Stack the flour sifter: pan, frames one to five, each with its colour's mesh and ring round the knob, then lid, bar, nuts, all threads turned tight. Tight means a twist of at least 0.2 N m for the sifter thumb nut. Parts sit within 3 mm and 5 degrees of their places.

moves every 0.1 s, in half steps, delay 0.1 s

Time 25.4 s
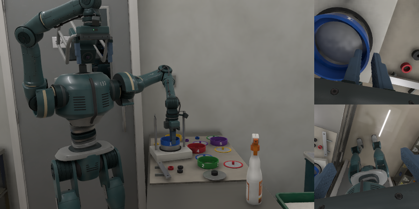C510 R441514527499600501417500445110e374483550 L516623636500600500527500404018e506537704

L554464469499496506500
L578496472498496508500
L587526484498494508500
L587538503496494507500
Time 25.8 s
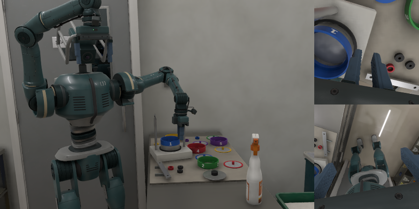C510 R441514527499600501417500445110e373483550 L531623632495600498530500405018e512542699

L585540514496496507500
L585540523497496505500
L583540524499496506500
L575538522499496506500
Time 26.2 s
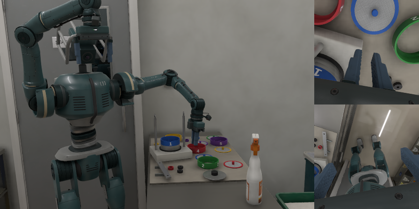C510 R441514527499600500417500445110e373483550 L549631635490599496533500406018e517546695

L559534519499496504512
L536528512
L517520506500498500500
L504510501
